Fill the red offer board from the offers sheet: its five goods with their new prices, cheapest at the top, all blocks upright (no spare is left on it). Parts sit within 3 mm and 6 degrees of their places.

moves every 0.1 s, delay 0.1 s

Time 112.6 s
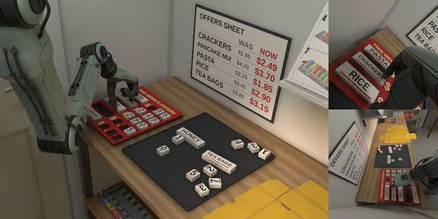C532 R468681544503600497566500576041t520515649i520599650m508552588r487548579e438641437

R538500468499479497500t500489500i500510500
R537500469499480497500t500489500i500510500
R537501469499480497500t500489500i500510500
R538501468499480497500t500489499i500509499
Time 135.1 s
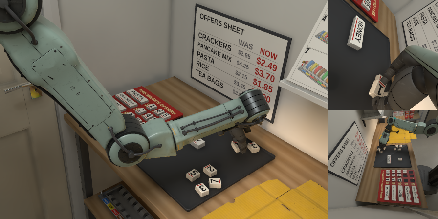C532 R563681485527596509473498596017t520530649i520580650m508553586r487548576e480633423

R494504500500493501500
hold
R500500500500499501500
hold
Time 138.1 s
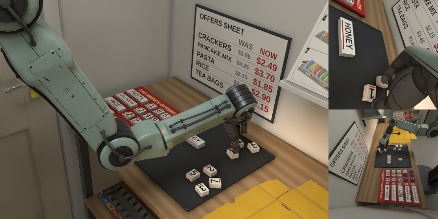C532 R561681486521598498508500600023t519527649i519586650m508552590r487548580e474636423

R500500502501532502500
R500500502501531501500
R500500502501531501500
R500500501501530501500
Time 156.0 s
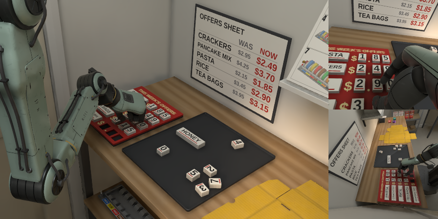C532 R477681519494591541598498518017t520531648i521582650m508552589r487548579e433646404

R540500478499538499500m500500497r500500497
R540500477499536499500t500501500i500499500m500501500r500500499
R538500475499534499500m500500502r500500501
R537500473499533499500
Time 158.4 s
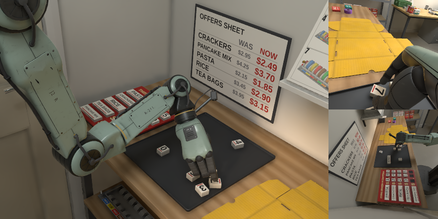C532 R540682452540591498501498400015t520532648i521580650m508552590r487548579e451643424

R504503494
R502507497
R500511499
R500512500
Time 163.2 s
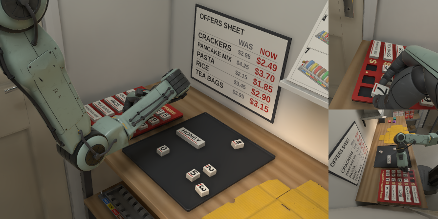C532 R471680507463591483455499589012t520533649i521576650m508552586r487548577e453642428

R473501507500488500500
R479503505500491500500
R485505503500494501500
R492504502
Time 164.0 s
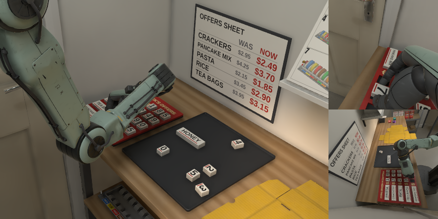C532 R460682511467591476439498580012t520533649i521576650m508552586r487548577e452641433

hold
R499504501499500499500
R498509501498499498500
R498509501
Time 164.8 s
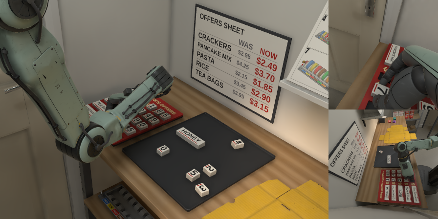C532 R459686511469591474439501579011t520533649i521576650m508552586r487548577e452641433

hold
Rt500501500i500499500
Rt500501500i500501500
Rt500499500
Ri500501500
Rt500498500i500501500
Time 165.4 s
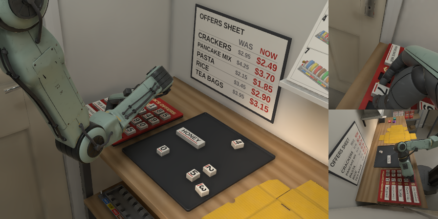C532 R459686511469591474439501579013t519533649i521577650m508552586r487548577e452641433

Ri499502500
Rt500496500i499505500
Rt500498500i499506500
hold
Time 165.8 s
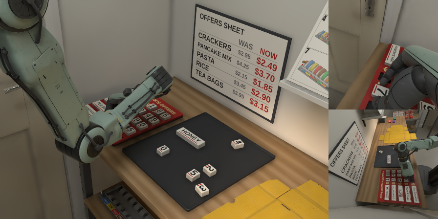C532 R459686511469591474439501579017t519530649i520579650m508552586r487548577e451641433

Ri499504500
R500496500
R501490500
R503487499501502499500t500497500i499503500m500500501r500500501
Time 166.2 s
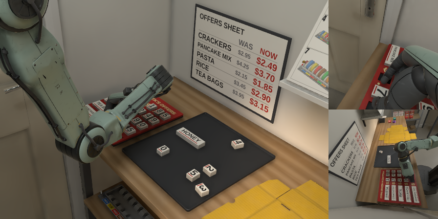C532 R459685511469591474439501579019t519529649i520584650m508552586r487548577e451641433

R507490498502505498500i500502500m500500502r500500502
R513495497503511496500m500500503r500500503
R521497496505519492500
R528498493507526488500
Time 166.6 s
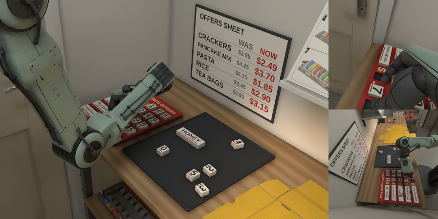C532 R464681510471594482450501587023t519527649i520586650m508552589r487548579e450642430

R531499490507530485500
R532499488505532483500
R531499487503533481500
R528500486501531482500
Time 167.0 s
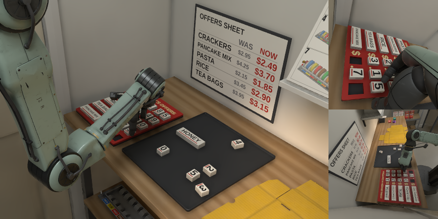C532 R479680506490599499495501600023t519527649i520586650m508552589r487548580e440645414

R524500486500528483500
R521501486498526484500
R519501486496525486500
R518501485495524487500
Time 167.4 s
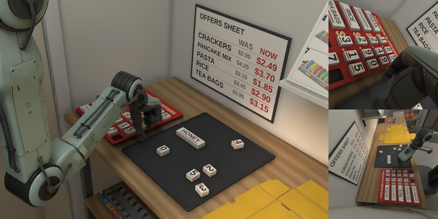C532 R490681499512599495537500593023t519527649i520586650m508552589r487548580e431646403

R518501484494524487500
R518501483492525487500
R516502484492523489500
R511503487493517492500
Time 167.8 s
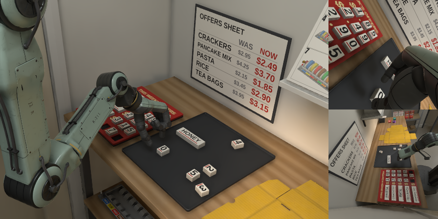C532 R498681490525594478569499573023t519527649i520586650m508552589r487548580e431646401

R507503492495511495500
R503502496497505497500
hold
hold
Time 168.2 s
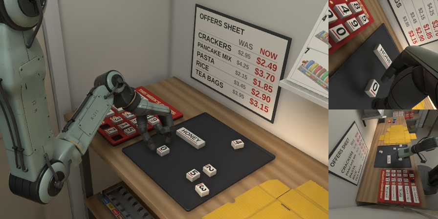C532 R501682486527591469578498562023t519527649i520586650m508552589r487548580e432646404

hold
R505506503
R509512505
R506515503
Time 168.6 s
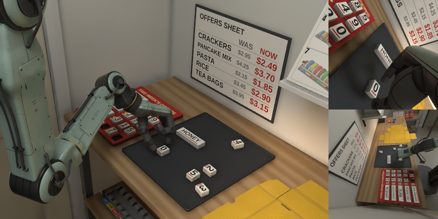C532 R502684487527591469578498563023t519526649i520586650m508552589r487548580e433646405

R502514501t500503500i500498500
R500509499t500507500i500494500
hold
R500500500t500506500i500494500
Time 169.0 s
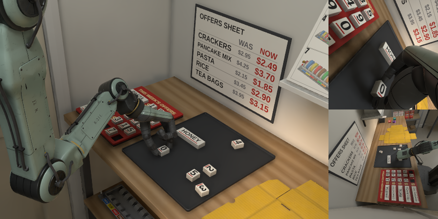C532 R503688487527591469578499563017t519531649i520583650m508552589r487548580e433646405

R500499501t500502499i500497499
R500496500m500500499r500500498
R500491500m500500498
R500487500m500500497r500500498
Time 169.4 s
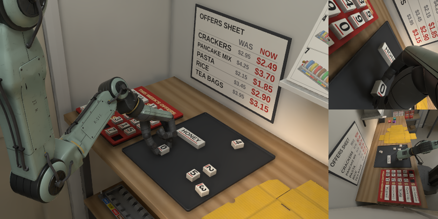C532 R503687488527591469578498563016t519531649i520581650m508552589r487548579e433646405

R499484500r500500498
R494486502
R486491505
R473496510
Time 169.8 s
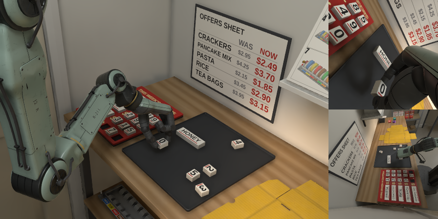C532 R501681488527591469578498563016t519531649i520581650m508552586r487548576e433646406

R461498514
R450499518
R445500520
R448501519
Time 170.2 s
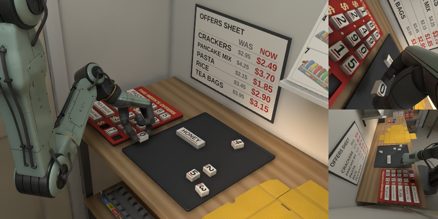C532 R483680496528591469578498563016t519531649i520581650m508552586r487548576e434646408

R456502516
R468505511
R479505507
R490503504
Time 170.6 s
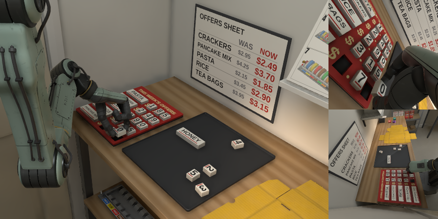C532 R465682503528591469578498563016t519531649i520581650m508552586r487548576e433646414

hold
hold
hold
R500505499500501501500
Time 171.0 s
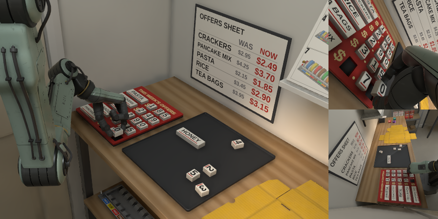C532 R464682504527591469578498563016t519531649i520581650m508552586r487548576e433646415

R500510499500502500500
R500510500
R500507501
R500504500
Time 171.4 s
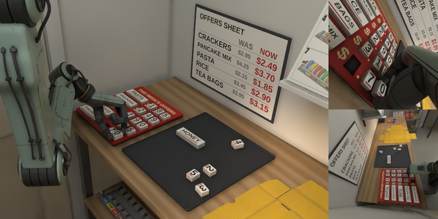C532 R464686503526591468579498561016t519531649i520581650m508552586r487548576e433646415

hold
Rt502503500
hold
Rt501502500i500498500
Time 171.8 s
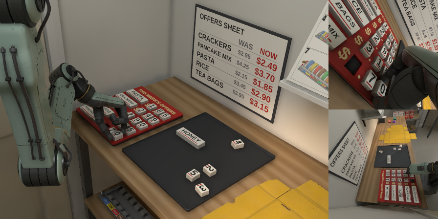C532 R464686503526591468579499561016t518531649i520582650m508552586r487548576e433646415

Rt500501500i500499500
Rt500499500i500501500
hold
Rt500498500i500501500
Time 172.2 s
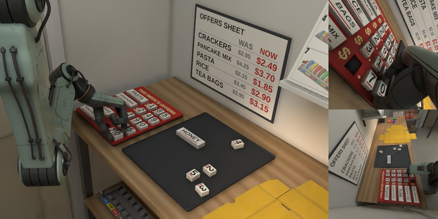C532 R464686503526591468579499561017t518531649i520583650m508552586r487548576e433646415

Rt500498500i500501500
Rt500498500
hold
Ri499502500
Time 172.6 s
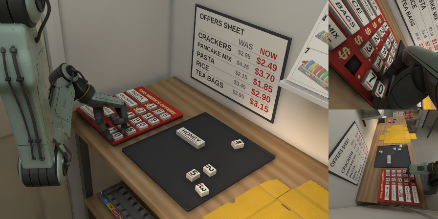C532 R464686503526591469579498561019t518529648i520583650m508552586r487548576e433646415

R500500499t500498500i499504500
R499498499
R499493500
R501488500t502502500i500499500m500500504r500500504
R508489498501501501500t502502500i500499500m500500503r500500503
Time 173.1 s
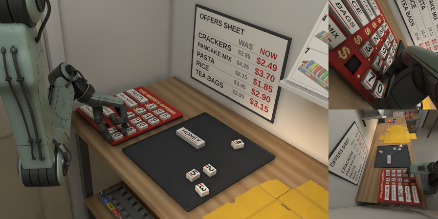C532 R464685503526591469579498561022t518528648i519586650m508552586r487548576e433646415

R518492494502501502500t501502500i500498500m500500501r500500501
R533495488504502504500m500500501r500500501
R545497483507503505500t500499500
R547498480507503505500t500501500i500498500m500501500r500500499
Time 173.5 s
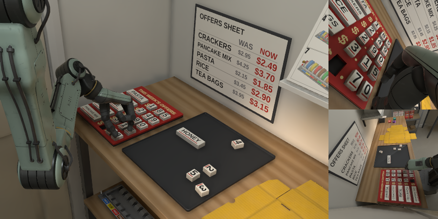C532 R472681500523593471580499560019t519530648i520585650m508552588r487548579e434646411

R544499479507503504500t500500501i500499500m500501500r500500501
R542499478507503504500t500501500r500500501
R539500477506502503500t500502500i500498500m500500499r500500499
R537500475505502503500t500501500i500499500m499500501r500500499
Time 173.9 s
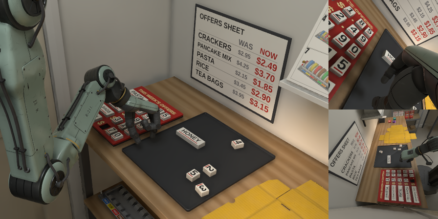C532 R491680491513597481583499556019t519530649i520584650m508553589r487548580e432646403

R536500474505503503500t500502500i500498500m499500500r500500499
R533500472505503502500t500499500m500500501r500500501
R531500470505502501500t500499500
R530500469504502502500t500499500
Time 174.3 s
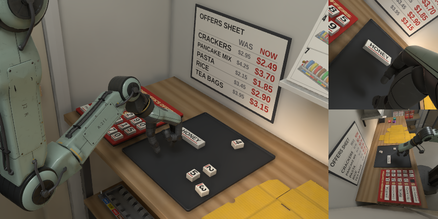C532 R506681479508599489585499553017t520531649i520582650m508552589r487548579e428646399

R529500467504502502500
R527499465504502501500
R526500464503502501500
R524501462502502501500
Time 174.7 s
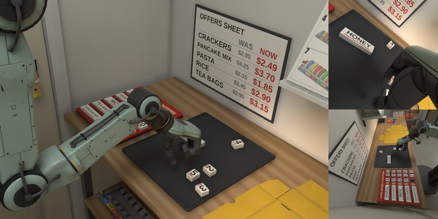C532 R518680464504600496586498550017t520531649i520582650m508552589r487548580e423645400

R523502460502501501500
R519502464502501501500
R513503473501501501500
R507503484
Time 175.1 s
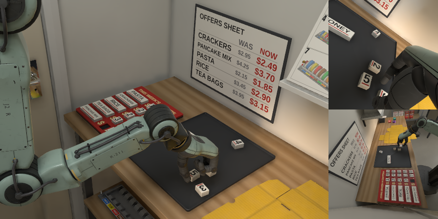C532 R527681447502600501587498549017t519531649i520582650m508552589r487548580e422645403

R502501494
R500500499
hold
hold
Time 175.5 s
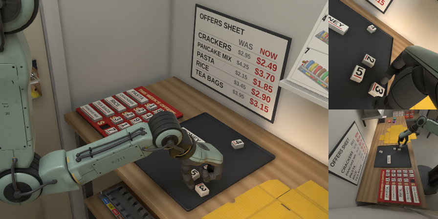C532 R529682442502600501587498549017t520531649i520582650m508552589r487548580e423645404

R505505502
R509511503
R507514502
R502514500t500502500i500498500
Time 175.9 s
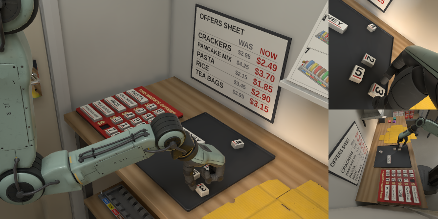C532 R531685443501600500587498548017t520531649i520582650m508552589r487548580e424646404

R499509499t500505500i501495500
R499503500t500505500
Rt500505500i501495500
R500499500t500501500i500495500
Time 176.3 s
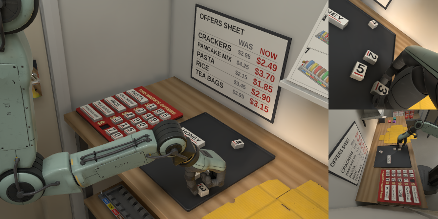C532 R531688443502600501587498548012t520534649i521578650m508552589r487548580e424646404

R500495500t500501499i500498499m500500499r500500499
R500491500m500500498r500500498
R500487500
R499484501t500503500m500500498r500501498
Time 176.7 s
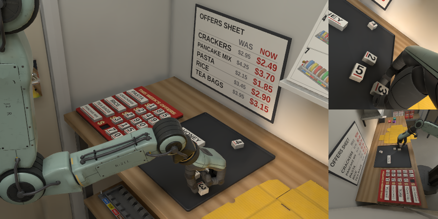C532 R531686443502600501587498548011t520534649i521577650m508553588r487548579e424646404

R495487504500497500500
R490492510500493500500
R479496519500487500500
R468497527500482501500
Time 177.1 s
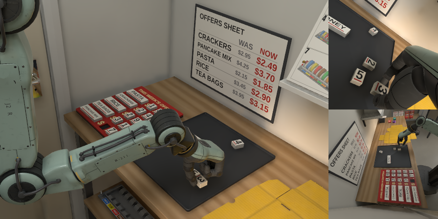C532 R529681445502600500585498553011t519535649i521577650m508553587r487549577e424646404

R460499534500477501500
R457500539501473500500
R455500540501472501500
R454500540501472501500
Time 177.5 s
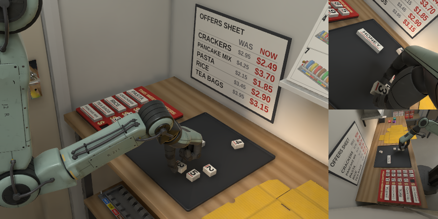C532 R513680460502600500562498578011t519535649i521577650m508553587r487549577e420645401

R454500541501472501500
R454500541501472502500
R454499541501472502500
R454500541501472501500
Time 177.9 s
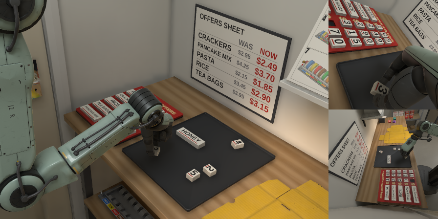C532 R493680479501600501524499597011t519535649i521577650m508553587r487549577e423645399

R454500541501472501500
R454500541501472502500
R454500541501472502500
R455500540501472502500
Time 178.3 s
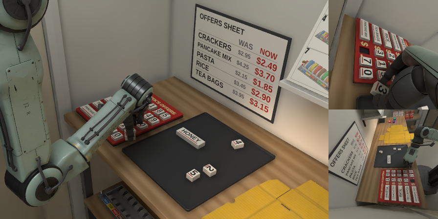C532 R471680500501600501476500597011t519535649i521577650m508553587r487549577e434646407

R459501537501475502500
R465502532501479501500
R474503523501485501500
R483504515501490502500
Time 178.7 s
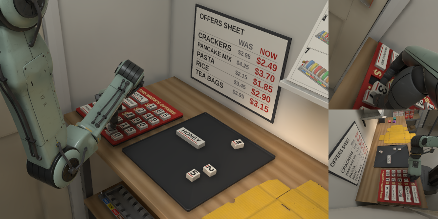C532 R456681515500600500446500584011t519535649i521577650m508553587r487549577e439645418

R492503507501495502500
hold
hold
hold
